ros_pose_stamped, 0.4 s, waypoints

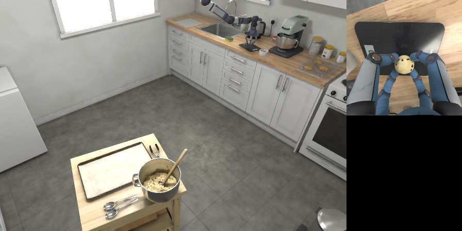R 452 -308 978, -1 0 -100, 86 51 -1, 40, tips 0 -28 147, 28 1 147, 0 28 147, -28 0 147. Base. Camera -1863 -1813 2022, 49 61 -62, 78 -63 0
pose: {position: {x: 0.4519, y: -0.3077, z: 0.9776}, orientation: {x: -0.495, y: -0.869, z: 0.003, w: 0.003}}
gripper: {position: 0.0401}
thumb: {thumb_x: 0.0000, thumb_y: -0.0280, thumb_z: 0.1470}
index: {index_x: 0.0284, index_y: 0.0006, index_z: 0.1472}
middle: {middle_x: -0.0002, middle_y: 0.0281, middle_z: 0.1468}
ring: {ring_x: -0.0278, ring_y: 0.0000, ring_z: 0.1468}
base: {forward: 0.0000, left: 0.0000, turn_left: 0.000}

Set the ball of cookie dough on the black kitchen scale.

pose: {position: {x: 0.4524, y: -0.3053, z: 0.9775}, orientation: {x: -0.495, y: -0.869, z: 0.002, w: 0.003}}
gripper: {position: 0.0255}
thumb: {thumb_x: 0.0000, thumb_y: -0.0252, thumb_z: 0.1460}
index: {index_x: 0.0253, index_y: 0.0003, index_z: 0.1461}
middle: {middle_x: 0.0000, middle_y: 0.0247, middle_z: 0.1459}
ring: {ring_x: -0.0245, ring_y: 0.0000, ring_z: 0.1460}
base: {forward: 0.0004, left: 0.0018, turn_left: 0.000}
